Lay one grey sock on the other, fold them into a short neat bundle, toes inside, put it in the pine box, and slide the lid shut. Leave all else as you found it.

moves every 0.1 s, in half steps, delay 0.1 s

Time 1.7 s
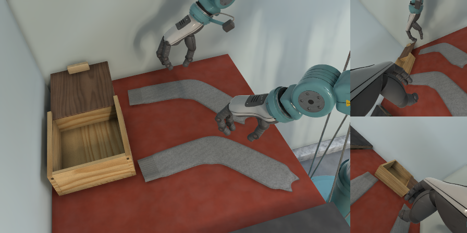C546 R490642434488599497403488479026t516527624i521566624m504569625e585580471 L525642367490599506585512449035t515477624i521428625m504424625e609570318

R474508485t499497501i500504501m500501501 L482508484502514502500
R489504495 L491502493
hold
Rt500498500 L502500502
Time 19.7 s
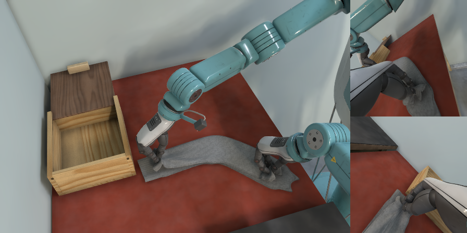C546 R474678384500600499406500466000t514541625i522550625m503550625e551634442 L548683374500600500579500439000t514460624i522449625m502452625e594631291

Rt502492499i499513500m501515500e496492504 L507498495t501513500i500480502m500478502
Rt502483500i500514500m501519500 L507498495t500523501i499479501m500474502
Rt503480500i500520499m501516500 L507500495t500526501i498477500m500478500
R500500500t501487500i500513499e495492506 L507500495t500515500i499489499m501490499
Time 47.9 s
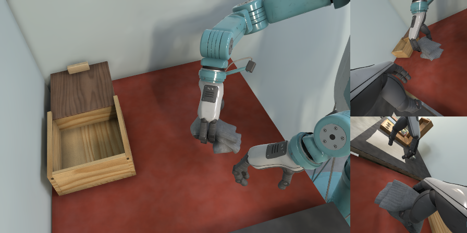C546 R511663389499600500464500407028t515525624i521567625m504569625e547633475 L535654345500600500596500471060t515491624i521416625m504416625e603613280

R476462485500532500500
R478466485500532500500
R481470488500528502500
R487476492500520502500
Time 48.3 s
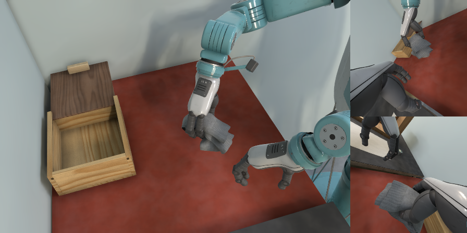C546 R506655386500600500443500418028t515525624i521567625m504569625e545628470 L535654345500600500596500471060t515491624i521416625m504416625e603613280

R490486497500512500500
R496496500500504500500
hold
hold
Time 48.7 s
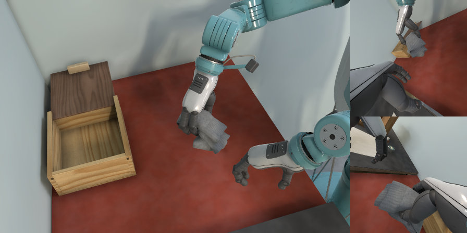C546 R504651385499600500435500424028t515525624i521567625m504569625e545627468 L535654345500600500596500471060t515491624i521416625m504416625e603613280

hold
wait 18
R500500498e505520489
Re513542473
Re518554464
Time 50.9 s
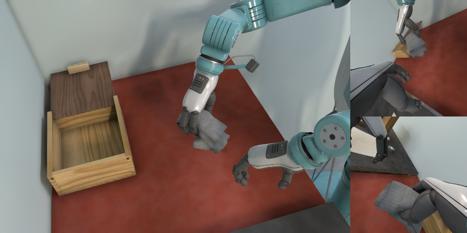C546 R504651385499600500435499424028t515525624i521567625m504569625e545628467 L535654346500600500596500471060t515491624i521416625m504416625e603613280

Re521552460
Re523550454
Re528544451
Re528540449
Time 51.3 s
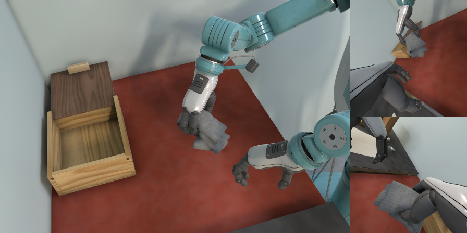C546 R504652385499600500435499424028t515525624i521567625m504569625e549639459 L535654346500600500596500471060t515491624i521416625m504416625e603613280

Re523528458
hold
hold
hold
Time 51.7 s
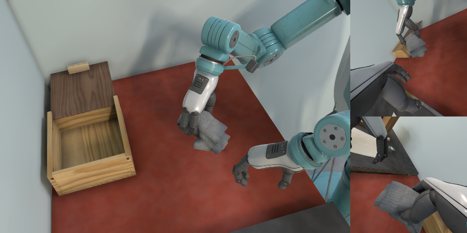C546 R504652385499600500435499424028t515525624i521567625m504569625e554645451 L535654345500600500596500471060t515491624i521416625m504416625e603613280

hold
R500500500
hold
B503499501
B512496504
B527492508
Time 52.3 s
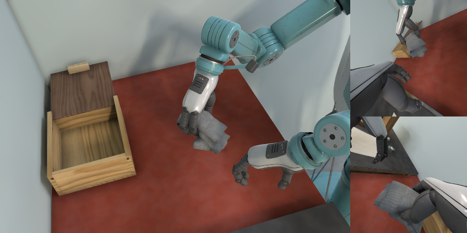C546 R504651385499600500436499424028t515525624i521567625m504569625e553645451 L535654345500600500596500471060t515491624i521416625m504416625e603613280

B540487512
R494504501500500498500 B549485514
B551484515
B547485514
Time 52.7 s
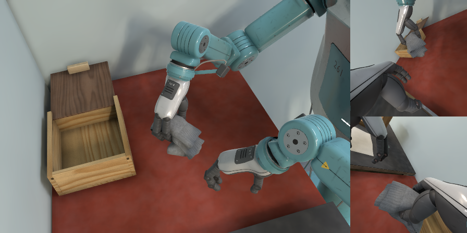C546 R485652382500600500438500421028t515525624i521567625m504569625e536645450 L518654343500600500597500474060t515491624i521416625m504416625e590613280

B536488511
B522493507
hold
hold
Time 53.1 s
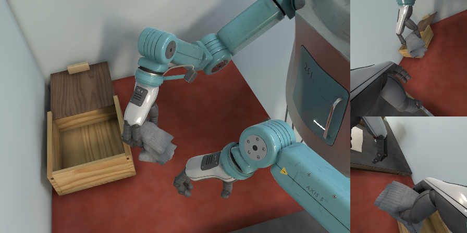C546 R471652378500600500441500419028t515525624i521567625m504569625e517645448 L505654341500600500597500477060t515491624i521416625m504416625e577613281

hold
hold
hold
hold
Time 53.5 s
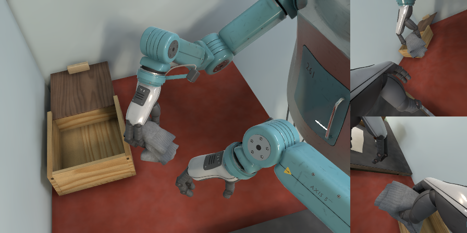C546 R472652378500600500441500419028t515525624i521567625m504569625e517645448 L506654341500600500597500477060t515491624i521416625m504416625e578613280

hold
hold
hold
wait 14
R485500510498506502500e492494515 L476498501504496502500
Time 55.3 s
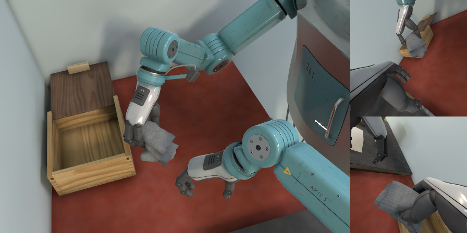C546 R472652378500600500441500419028t515525624i521567625m504569625e517645448 L506654341500600500597500477060t515491624i521416625m504416625e578613280

R467498520498512504500e484488532 L447496504507490505500
R448498530495518506500e479482544 L420494509509484507500
R440498535493522507500e480478550 L406492509511482509500
R435498541493526509500e484478549 L398490508513480512500
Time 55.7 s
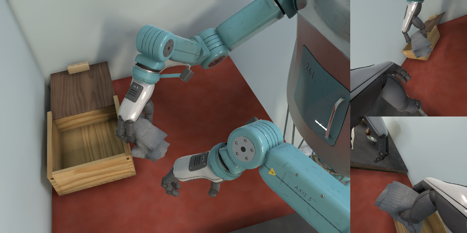C546 R466651382497600498435497424028t515525624i521567625m504569625e514643453 L496653342497600504599504484060t515491624i521416625m504416625e572614283

R435496541493526509500e490486535 L398490508515478512500
R435496541493526507500 L396492510515478512500
R433498541493526507500 L394492510513478512500
R435498541493526509500 L394492510513480514500
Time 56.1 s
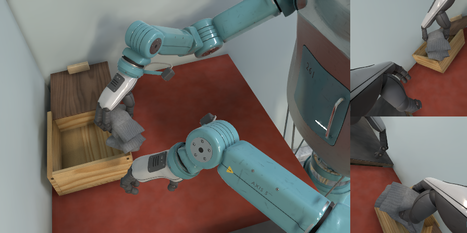C546 R452651390491599495422489438028t515525624i521567625m504569625e512639461 L474651344489599513599512499060t515491624i521416625m504416625e561616292

R435498539493524509500 L396490510513480514500
R430506532493522509500 L404492509513480512500
R425516526495520507500 L417492506511482509500e459496556
R431526508497512506500 L449496504e476494535
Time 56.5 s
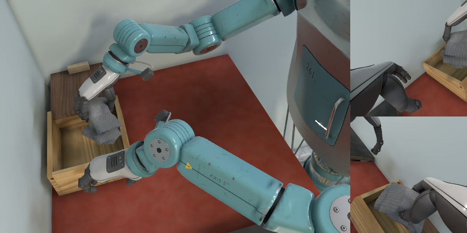C546 R437651398484598492413482454028t515525624i521567625m504569625e511638462 L453650347479596520597518515060t515491624i521416625m504416625e550618304

R444530494 L480496502502496504500e492496513
R471522493
R491508495 L500500498
hold
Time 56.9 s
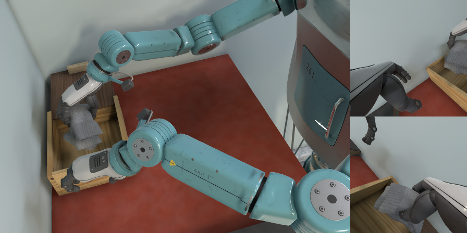C546 R426656399481598492411479458028t515525624i521567625m504569625e510635457 L446649347475595521596520520060t515491624i521416625m504416625e546617309

hold
hold
hold
hold
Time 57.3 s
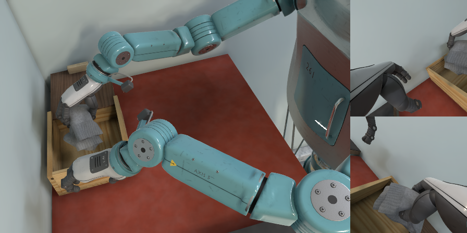C546 R426656398481598491412479458028t515525624i521567625m504569625e510635457 L446649347475595521596521520060t515491624i521416625m504416625e546617309

hold
hold
hold
hold
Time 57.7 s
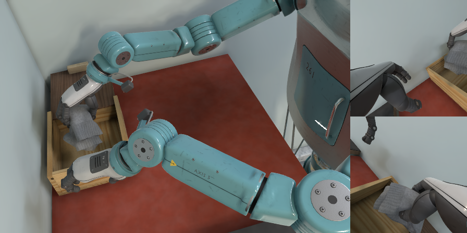C546 R426656398481598491412479458028t515525624i521567625m504569625e510635457 L446649347475595521596521520060t515491624i521416625m504416625e547617309

hold
hold
hold
hold
R500522500
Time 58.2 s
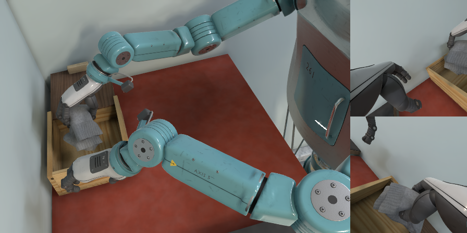C546 R426656398481598491412479458028t515525624i521567625m504569625e510635457 L446649347475595521596521520060t515491624i521416625m504416625e547617309

R500546500498502500500
R500564500
R498570500
R500572500
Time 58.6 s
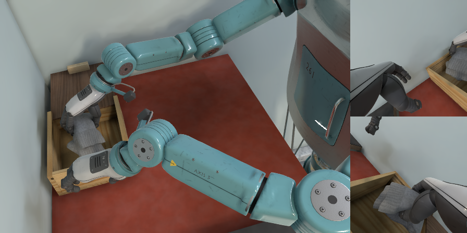C546 R426666399481598491411479459028t515525624i521567625m504569625e512638457 L446649347475595521596521520060t515491624i521416625m504416625e547617309

R500568500
R500554500
R500540500
R500522500
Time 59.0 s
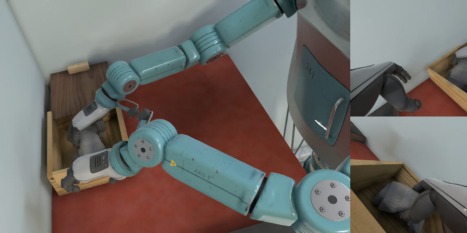C546 R426679398481598491411479459028t515525624i521567625m504569625e514643456 L446649347475595521596521520060t515491624i521416625m504416625e547617309

R500508500500500498500i500501500m500501500
Rt500494501i501506501m500506501
Rt500485501i501516501m500515501
Rt500479500i500522500m500519500
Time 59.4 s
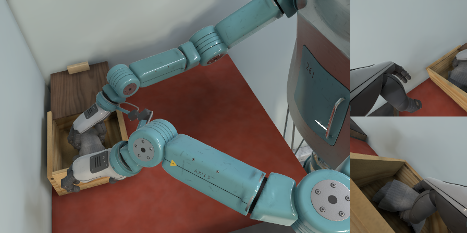C546 R426681399482598491411480459034t515522624i521571625m504572625e514643455 L446649347475595521596521520060t515491624i521416625m504416625e547617309

Rt500483500m500517500
hold
hold
Rt500498500
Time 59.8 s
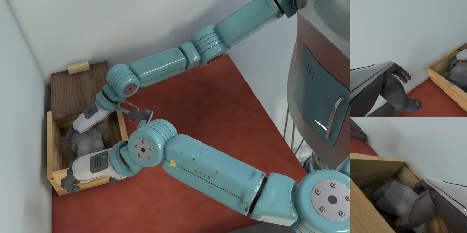C546 R426681398482598491411480459072t515503625i521590625m504591626e514643455 L446649347475595521596521520060t515491624i521416625m504416625e547617309

hold
R500498500
hold
R500498500
R500498500
R500498500
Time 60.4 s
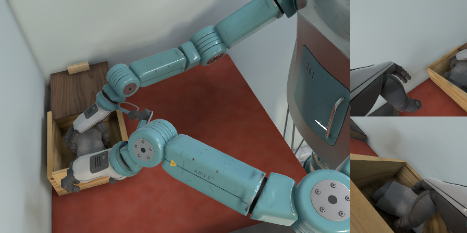C546 R426681398482598491411480459074t515502625i521591625m504591626e514643455 L446649347475595521596521520060t515491624i521416625m504416625e547617309

R500498500
R500498500
R500498500
R500498500
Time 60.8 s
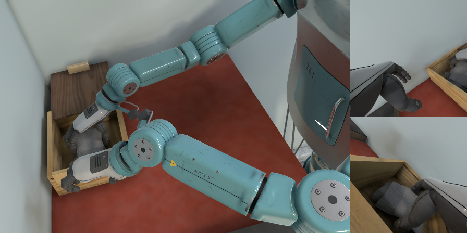C546 R426680398482598491411480459074t515502625i521591625m504591626e514643455 L446649347475595521596521520060t515491624i521416625m504416625e547617309

R500498500
R500498500
hold
hold
